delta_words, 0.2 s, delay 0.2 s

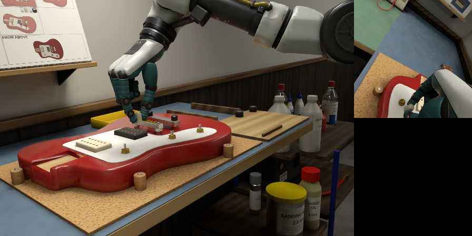R -78 138 600, 1 100 0, -80 0 -61, 0, tips 15 36 124, 16 57 125, 7 45 63, -10 42 56, -22 42 51. Base. Camera 258, -1 24 97, 100 4 0

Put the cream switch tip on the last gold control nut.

R left 25 down 16 near 15 ccw 1 tipleft 1 open 1t502516494i503484494m500500500r500500500l500500500 B500500500
